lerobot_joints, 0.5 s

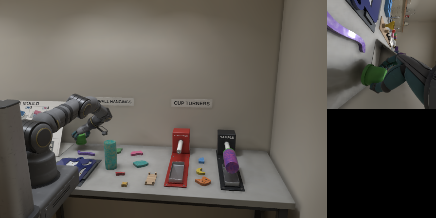R joints 16 74 19 47 -141 -70 12, 634 89 67, 55 42 -73, -59 80 1, 45, tips 13 10 104, 18 67 105, 4 68 105. Torso joints 568. Base. Camera -773 -552 613, 96 12 -25, 12 -99 -1
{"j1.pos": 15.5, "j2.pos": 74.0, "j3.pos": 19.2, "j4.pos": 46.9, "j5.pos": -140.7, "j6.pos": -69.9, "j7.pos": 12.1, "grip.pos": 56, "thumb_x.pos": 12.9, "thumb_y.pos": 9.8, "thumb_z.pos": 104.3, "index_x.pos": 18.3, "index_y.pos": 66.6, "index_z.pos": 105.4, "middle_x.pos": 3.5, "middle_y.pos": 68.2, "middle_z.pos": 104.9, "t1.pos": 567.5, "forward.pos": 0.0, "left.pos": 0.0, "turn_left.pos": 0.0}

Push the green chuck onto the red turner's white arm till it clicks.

{"j1.pos": 36.1, "j2.pos": 51.4, "j3.pos": 23.8, "j4.pos": 80.2, "j5.pos": -121.4, "j6.pos": -64.8, "j7.pos": 15.1, "grip.pos": 38, "thumb_x.pos": 13.8, "thumb_y.pos": 23.4, "thumb_z.pos": 102.7, "index_x.pos": 17.9, "index_y.pos": 57.0, "index_z.pos": 104.3, "middle_x.pos": 3.6, "middle_y.pos": 63.6, "middle_z.pos": 104.2, "t1.pos": 567.5, "forward.pos": -0.1, "left.pos": 0.0, "turn_left.pos": 0.0}
